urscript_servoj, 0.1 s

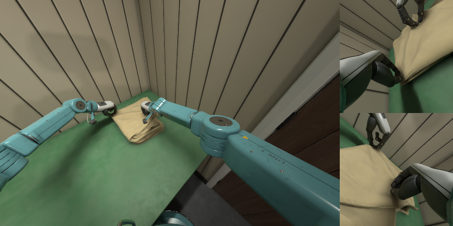R joints 75 -15 -90 29 56 -24 21, 643 144 57, 21 15 -97, 76 59 26, 4, tips 14 39 123, 22 56 125, 3 59 125. L joints 57 46 -52 63 81 -38 -40, 650 356 56, 26 6 -96, -78 60 -17, 0, tips 15 -37 123, 16 -58 125, 7 -44 71. Torso joints 306. Base. Head 0 45. Camera 150 0 564, 71 0 -71, 0 -100 0
servoj([1.3157, -0.2670, -1.5634, 0.5068, 0.9824, -0.4220, 0.3722]) # right
rq_move(245) # right
set_thumb([0.014, 0.039, 0.123]) # right
set_index([0.022, 0.056, 0.125]) # right
set_middle([0.003, 0.059, 0.125]) # right
servoj([0.9997, 0.7949, -0.9101, 1.0985, 1.4212, -0.6621, -0.7020]) # left
rq_move(255) # left
set_thumb([0.015, -0.037, 0.123]) # left
set_index([0.016, -0.058, 0.125]) # left
set_middle([0.007, -0.044, 0.071]) # left
set_torso([0.306])
set_base([0.000, 0.000, 0.0000])
set_head([-0.0022, 0.7859])

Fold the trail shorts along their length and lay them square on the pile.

servoj([1.3223, -0.2555, -1.5639, 0.5331, 0.9673, -0.4342, 0.3950]) # right
rq_move(204) # right
set_thumb([0.016, 0.029, 0.124]) # right
set_index([0.022, 0.064, 0.125]) # right
set_middle([0.004, 0.064, 0.126]) # right
servoj([1.0051, 0.7978, -0.9100, 1.1044, 1.4171, -0.6685, -0.6932]) # left
rq_move(217) # left
set_thumb([0.017, -0.025, 0.125]) # left
set_index([0.015, -0.066, 0.125]) # left
set_middle([0.007, -0.044, 0.074]) # left
set_base([0.000, 0.000, 0.0001])
set_head([-0.0040, 0.7859])
